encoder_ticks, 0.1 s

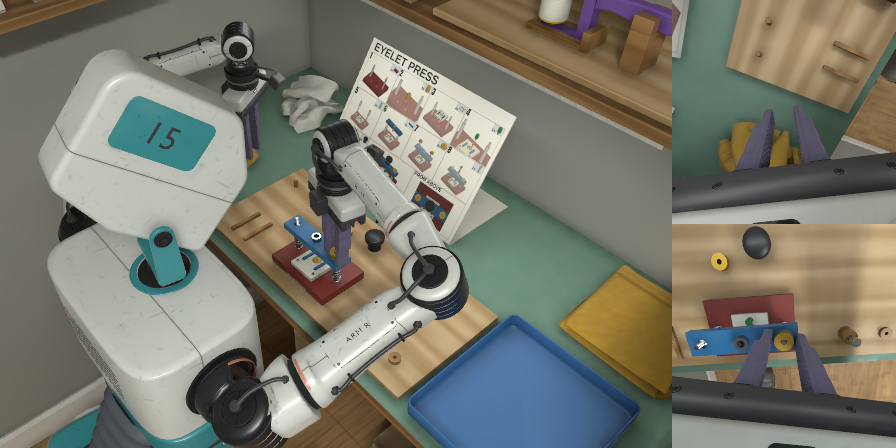R joints 114 15 -87 93 -66 97 -87, 396 -13 115, 0 1 -100, -22 -98 -1, 34. L joints 120 58 -98 92 107 -107 -25, 454 342 127, 0 0 -100, -87 -50 0, 28. Torso joints 228. Base. Camera -177 -689 1031, 47 55 -69, 76 -65 -1
3340,2222,1061,3111,1292,3155,1057,34,3417,2703,930,3090,3264,833,1765,28,228,0,0,2048

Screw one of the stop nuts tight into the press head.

3304,2219,1102,3109,1263,3188,762,34,3416,2703,930,3090,3264,833,1765,28,228,0,0,2048
